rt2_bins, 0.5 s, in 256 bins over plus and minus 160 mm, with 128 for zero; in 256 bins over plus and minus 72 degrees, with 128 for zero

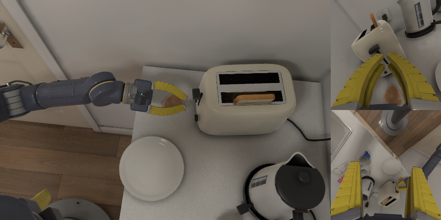R 339 -137 430, 0 0 -100, 0 100 0, 110. L 735 37 127, 75 -64 -17, -64 -65 -40, 8. Camera 492 -231 988, 20 30 -93, 83 -56 -1

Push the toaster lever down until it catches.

0 128 128 128 128 128 128 0 134 133 171 102 145 131 236
